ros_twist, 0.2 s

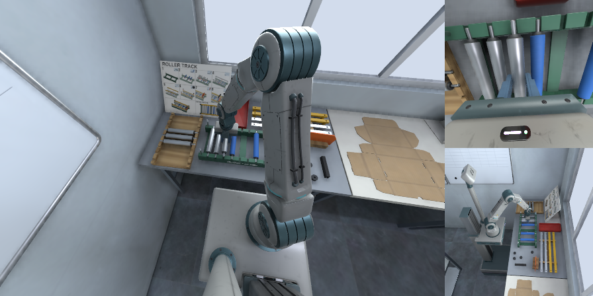R 448 205 68, 0 0 -100, 1 -100 0, 27. Base. Camera -9 160 731, 52 7 -85, 14 -99 0

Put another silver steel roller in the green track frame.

twist: {linear: {x: -0.003, y: -0.005, z: -0.059}, angular: {x: 0.00, y: 0.00, z: 0.00}}
gripper: {position: 0.000}
cmd_vel: {linear: {x: 0.000, y: 0.000}, angular: {z: 0.00}}
